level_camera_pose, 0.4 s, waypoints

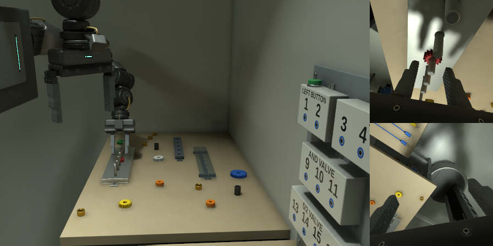R -197 161 671, 0 100 0, -64 0 -77, 110. L -245 457 1246, 3 89 -46, 100 0 6, 40. Base. Camera 517, 0 27 96, 100 0 0
R451540418500600500436500423110 L439614562503589454600500506040 B500500500

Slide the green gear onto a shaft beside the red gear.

L437601574493590457598499482063
